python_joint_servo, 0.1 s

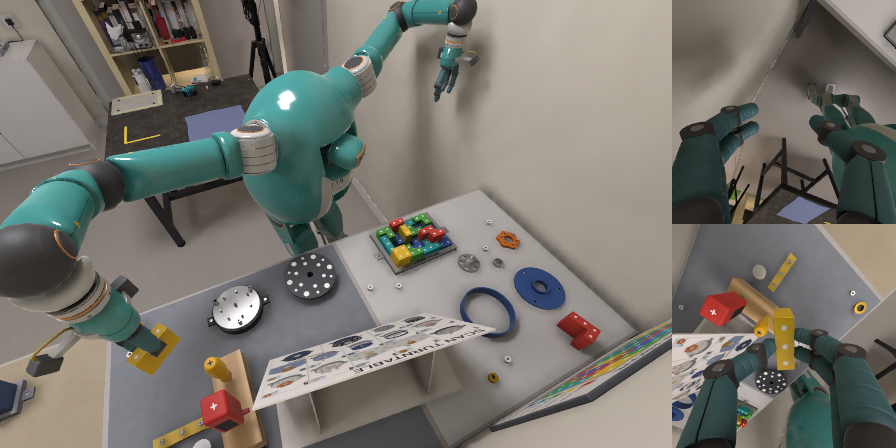R joints 109 126 -82 83 -79 112 -30, 225 -658 312, 0 -1 -100, -98 -20 0, 16, tips 0 -16 145, 12 17 146, -12 17 147. L joints 113 120 -78 125 -62 104 -59, 262 415 284, 0 0 -100, -1 -100 0, 56, tips 0 37 146, 12 -36 146, -12 -36 147. Torso joints 475. Base. Camera 567 -609 787, -39 51 -76, 81 59 -2
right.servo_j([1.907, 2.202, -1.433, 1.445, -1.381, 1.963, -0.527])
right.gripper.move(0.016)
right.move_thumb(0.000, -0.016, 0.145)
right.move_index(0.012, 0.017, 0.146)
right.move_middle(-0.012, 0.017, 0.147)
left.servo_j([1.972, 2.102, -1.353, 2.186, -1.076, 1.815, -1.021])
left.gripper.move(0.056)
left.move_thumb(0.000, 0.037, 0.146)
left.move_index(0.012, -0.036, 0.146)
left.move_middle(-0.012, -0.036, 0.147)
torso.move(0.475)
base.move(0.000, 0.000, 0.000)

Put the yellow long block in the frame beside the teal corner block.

right.servo_j([1.909, 2.169, -1.405, 1.589, -1.316, 1.952, -0.556])
right.gripper.move(0.001)
right.move_thumb(0.000, -0.001, 0.139)
right.move_index(0.012, 0.005, 0.142)
right.move_middle(-0.012, 0.005, 0.143)
left.servo_j([1.972, 2.102, -1.355, 2.185, -1.076, 1.814, -1.022])
left.gripper.move(0.057)
left.move_thumb(0.000, 0.038, 0.146)
left.move_index(0.012, -0.037, 0.146)
